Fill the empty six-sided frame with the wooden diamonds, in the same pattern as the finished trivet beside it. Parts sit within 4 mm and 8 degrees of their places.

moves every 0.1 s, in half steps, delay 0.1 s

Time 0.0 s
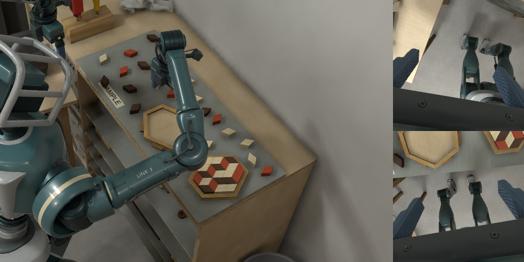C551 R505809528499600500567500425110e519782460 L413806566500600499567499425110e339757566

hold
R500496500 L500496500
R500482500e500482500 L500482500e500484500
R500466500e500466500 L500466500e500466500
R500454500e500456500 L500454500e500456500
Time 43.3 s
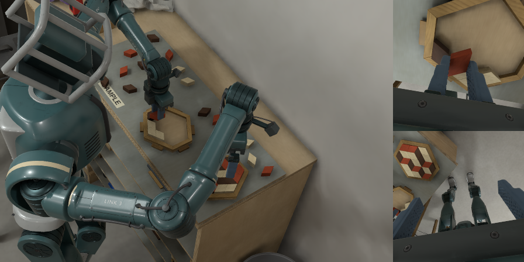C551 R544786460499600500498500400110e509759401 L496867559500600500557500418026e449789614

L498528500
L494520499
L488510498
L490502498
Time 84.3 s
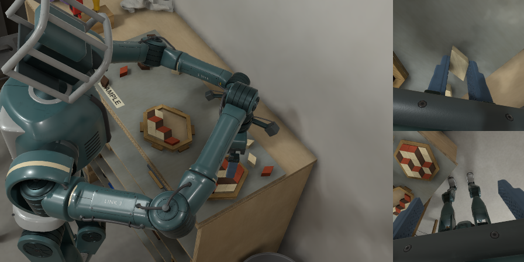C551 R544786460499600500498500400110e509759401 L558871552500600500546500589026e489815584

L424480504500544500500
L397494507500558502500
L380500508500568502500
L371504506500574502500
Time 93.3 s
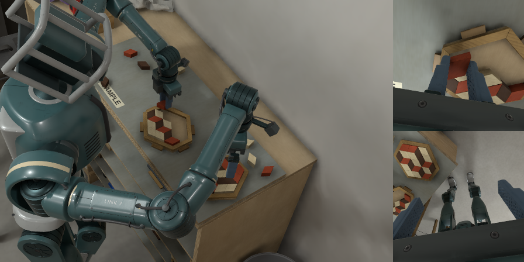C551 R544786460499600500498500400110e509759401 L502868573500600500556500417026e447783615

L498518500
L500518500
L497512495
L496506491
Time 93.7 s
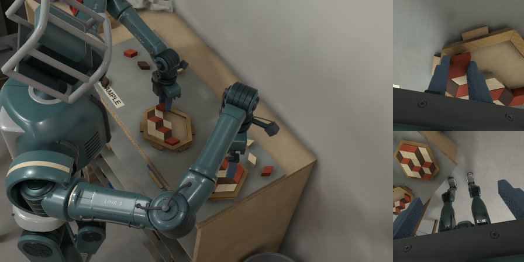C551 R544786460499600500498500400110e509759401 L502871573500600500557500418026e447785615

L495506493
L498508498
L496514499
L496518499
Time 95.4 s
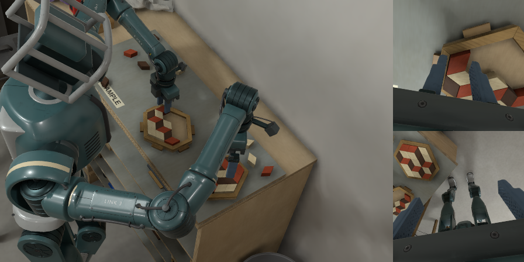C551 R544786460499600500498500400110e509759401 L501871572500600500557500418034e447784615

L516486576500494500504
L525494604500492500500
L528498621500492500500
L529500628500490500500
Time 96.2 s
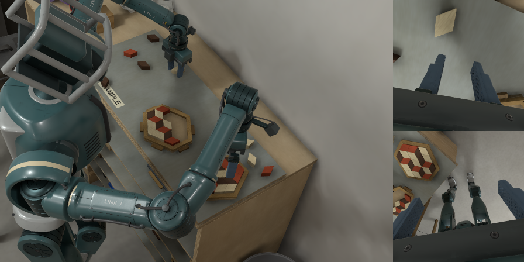C551 R544786460500600500498500400110e509759401 L511868614499600500566500424039e444777615

L507506536502498500500
L504502513
L501500504
hold
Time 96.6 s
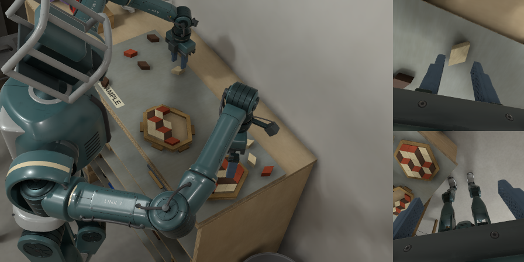C551 R544786460499600500498500400110e509759401 L513870624500600500567500426039e446781615

hold
hold
L500518500500498500500
L500534500
L500536500
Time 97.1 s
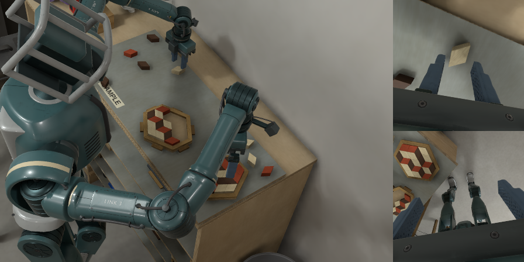C551 R544786460499600500498500400110e509759401 L513871624500600500568500426039e446782615

L502526500
L500514500
L500506500500500500482
hold
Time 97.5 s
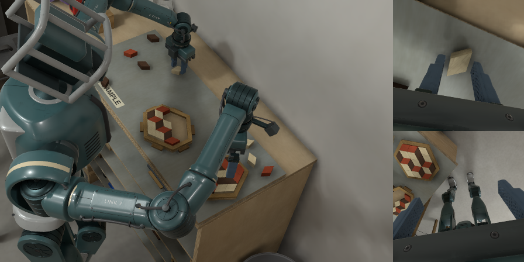C551 R544786460499600500498500400110e509759401 L513877624500600500568500427039e447786615

hold
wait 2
L500500500
L500498500500500500495
L500484500
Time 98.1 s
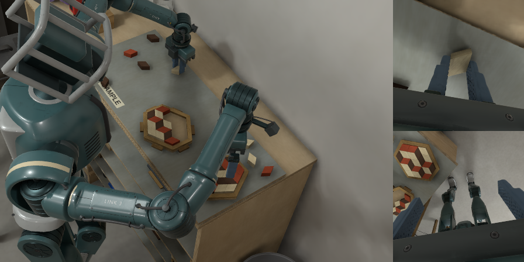C551 R544786460499600500498500400110e509759401 L513877624500600500568500427026e447786615

L500468500
L499454496500498500500
L498452489500494500500
L497464471500476500500
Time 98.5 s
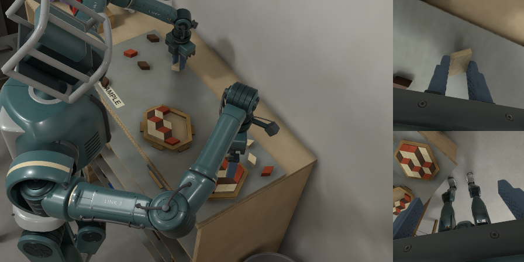C551 R544786460499600500498500400110e509759401 L513871624500600500569500427026e446782615

L495482450498454500500
L493494431500438500500
L491500419500428500500
L492502415500424500500
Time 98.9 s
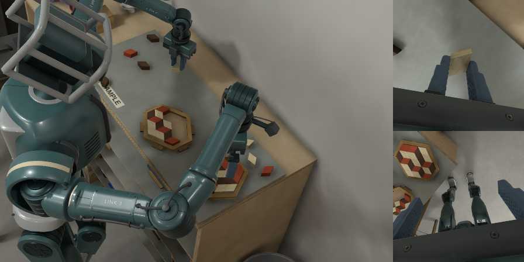C551 R544786460499600500498500400110e509759401 L512866614500600500587500451026e444777615

L491502417498422500500
L490502415498422498500
L489502417500422498500
L490502415500422500500
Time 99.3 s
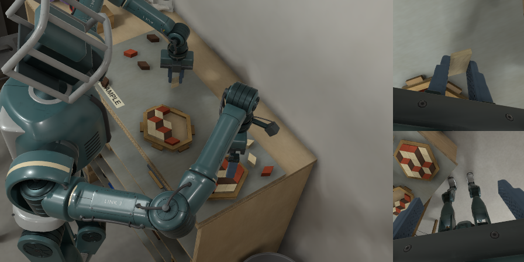C551 R544786460499600500498500400110e509759401 L510866596500600500600500506026e445777615

L492502415498422500500
L492502415500422500500
L492504415500422500500
L492506423500430498500e524546490
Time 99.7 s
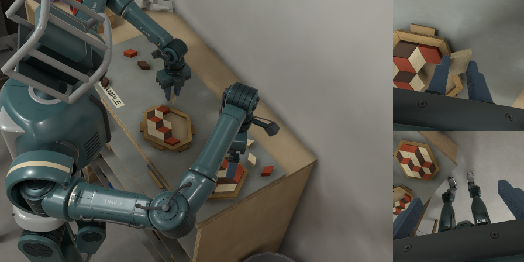C551 R544786460499600500498500400110e509759401 L507866577500600500580500560026e447785615

L492506433500438500500
L494506454500458500500
L496506477500478500500
L498504491498490500500
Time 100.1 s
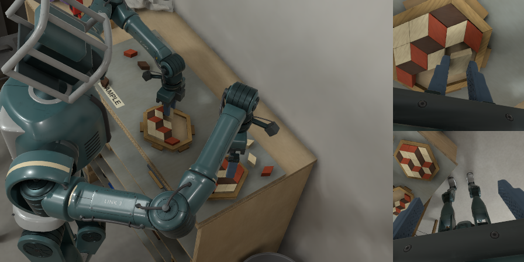C551 R544786460499600500498500400110e509759401 L506867563500600500547500588026e452794613

hold
L500500500
hold
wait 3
L502504500502500500500
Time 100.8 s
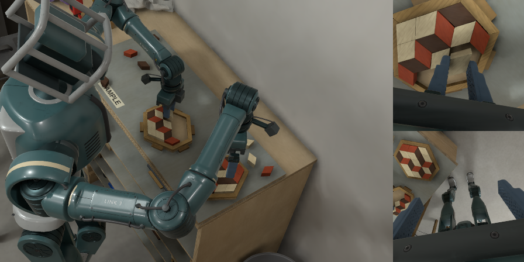C551 R544786460499600500498500400110e509759401 L506867562500600500543500590026e452794612

L504510503
L504522503500502500500
L502530500
L496522499
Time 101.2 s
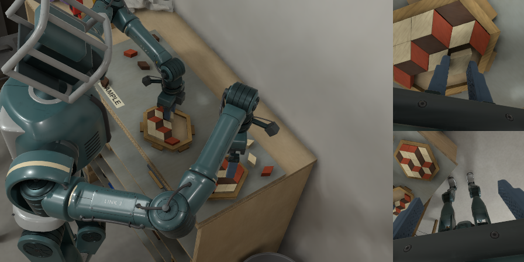C551 R544786460499600500498500400110e509759401 L506871562500600500544500590026e452796612

L492508499
L490502498
L490500498
L494500499
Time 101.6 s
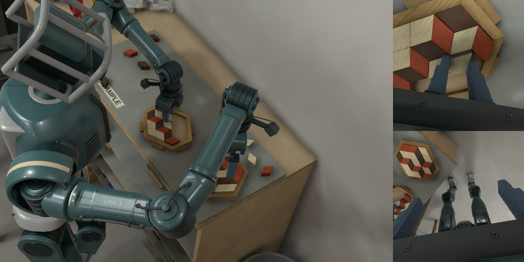C551 R544786460499600500498500400110e509759401 L505873562500600500544500590026e452797612

hold
hold
L500500500500500500514
L500500500500500500508
hold
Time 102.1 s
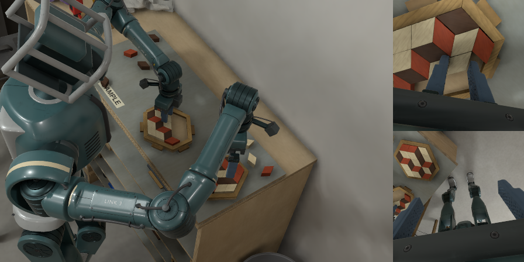C551 R544786460499600500498500400110e509759401 L504873562500600500544500590034e452796612

hold
L502496500
L500490500
L502482498
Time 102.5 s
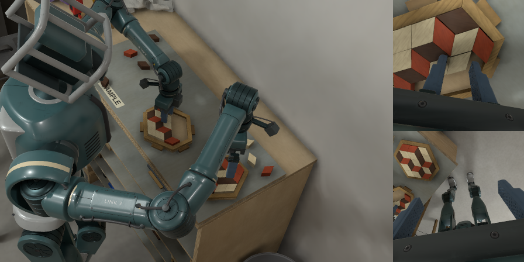C551 R544786460499600500498500400110e509759401 L504872562500600500544500590034e452796612

L504476499
L522478494500496500500
L552486483500494500500
L580494476500490500504
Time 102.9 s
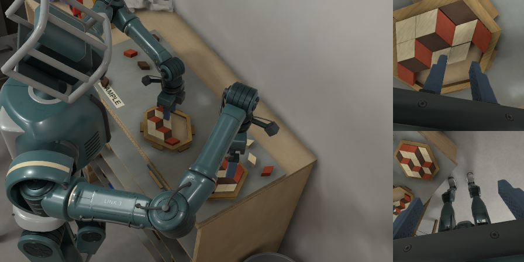C551 R544786460500600500498500400110e509759401 L508868561500600500542500591034e453796612

L599500472500488500500
L608502467500488500506
L612500466500488500500
L610500468500488500500
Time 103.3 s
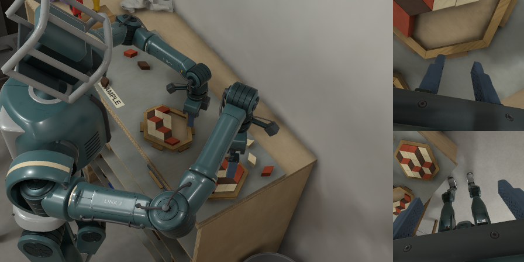C551 R544786460500600500498500400110e509759401 L530867554500600500535500594040e467811602

L610502468500488500500
L612502468500486498500
L610504468500486498500
L606506469500488498500
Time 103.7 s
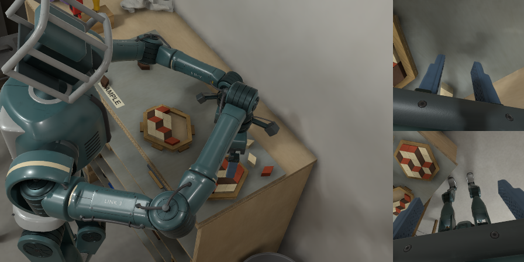C551 R544786460500600500498500400110e509759401 L553868547499600500525500597040e486816587

L599506472500490498500
L575506480500492498500
L545506488500494498500
L521506496
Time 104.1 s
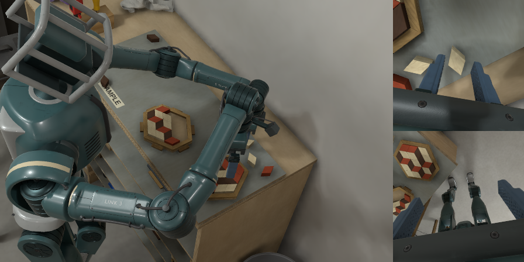C551 R544786460500600500498500400110e509759401 L572869541499600500519500598040e501813569

hold
L504500503
hold
hold
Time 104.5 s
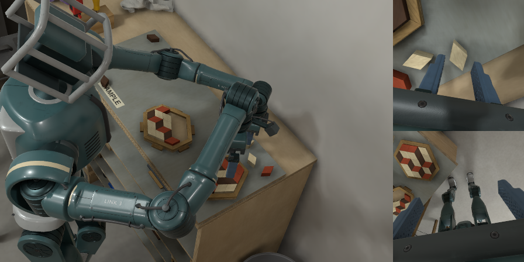C551 R544786460499600500498500400110e509759401 L574869541499600500518500598040e503812567

hold
L500516500
L500532500500502500500
L500534500
L500524500
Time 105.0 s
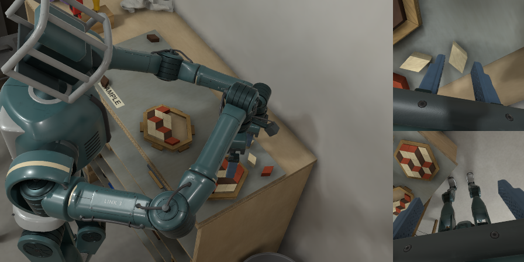C551 R544786460499600500498500400110e509759401 L574872541500600500519500598040e503813566

L500514500
L500506500500500500481
L500502500
hold
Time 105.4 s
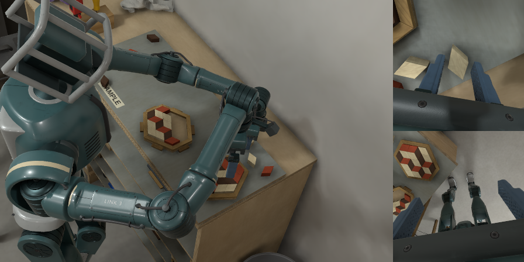C551 R544786460499600500498500400110e509759401 L574876541500600500519500598040e502814565

hold
hold
hold
L500498500
L500486500
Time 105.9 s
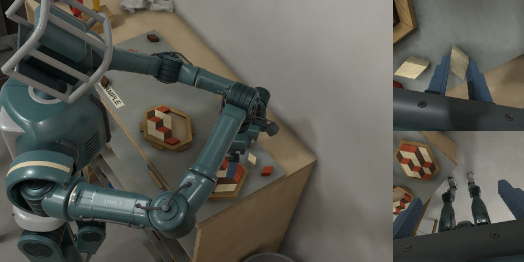C551 R544786460499600500498500400110e509759401 L574876541500600500519500598026e502814565

L500472500
L496458499500502500500
L490454500500508500500
L463466501500524500500
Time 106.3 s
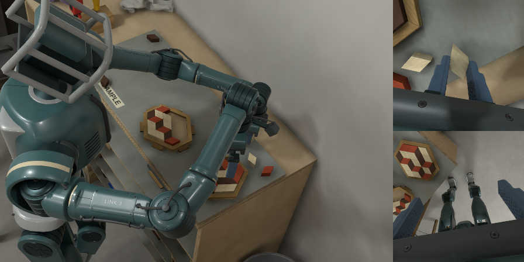C551 R544786460499600500498500400110e509759401 L573869541500600500520500598026e502812567

L430482503498544500500
L403496506500560500500
L389500506500568502500
L381502504500572502500
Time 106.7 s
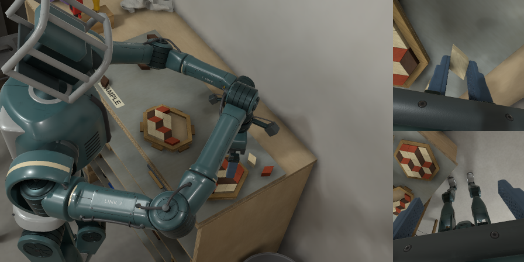C551 R544786460499600500498500400110e509759401 L557865542501600501553499585026e494814580

L381502506500574502500
L379502506500574502500
L381504504499572504500
L391508504501568504500
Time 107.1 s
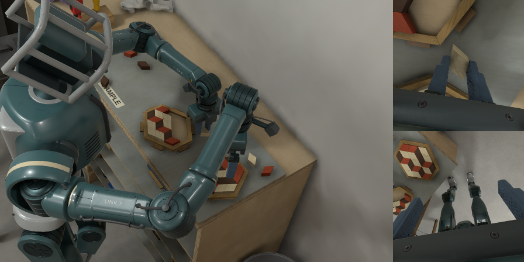C551 R544786460499600500498500400110e509759401 L531866544501600500589499545026e479812595

L406508505502560502500
L435506502500540502500
L467504502498522502500
L488504500
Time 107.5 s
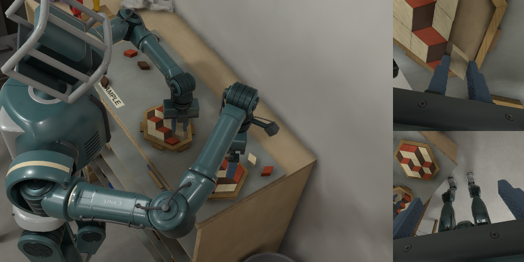C551 R544786460499600500498500400110e509759401 L514867544500600500599500510026e468807604

L496502499
L498500500
L498500500500502500500
hold
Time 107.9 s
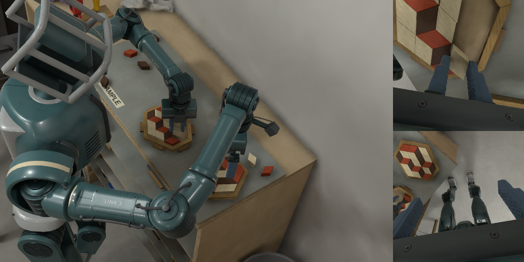C551 R544786460499600500498500400110e509759401 L513867544500600500600500508026e467806605

hold
hold
L504504503
L504510503
L502524502
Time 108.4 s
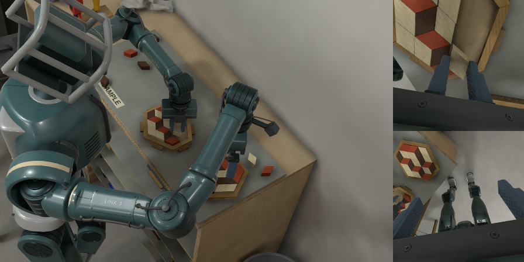C551 R544786460499600500498500400110e509759401 L513868545500600500600500507026e467806605

L500532500
L497522495
L494508491502500498500
L493502493
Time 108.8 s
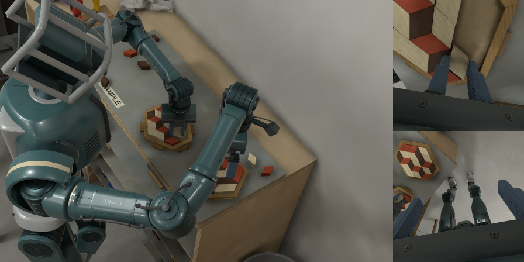C551 R544786460499600500498500400110e509759401 L513873544500600500600500507026e467808604

L497500495500500500500
hold
hold
L500500500500500500515
L500500500500500500508
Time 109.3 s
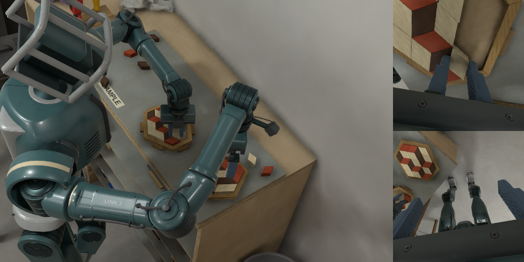C551 R544786460499600500498500400110e509759401 L512873543500600500600500507026e467808603

hold
hold
hold
L500494500
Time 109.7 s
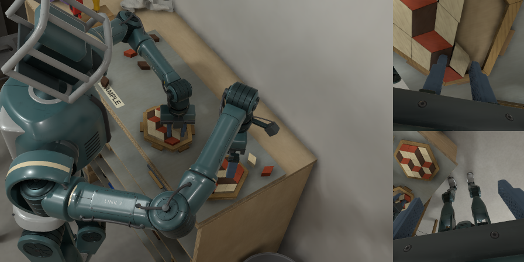C551 R544786460499600500498500400110e509759401 L512873543500600500600500507034e467808603

L500486500
L499478504
L496474511500496500500
L482480539500488500500
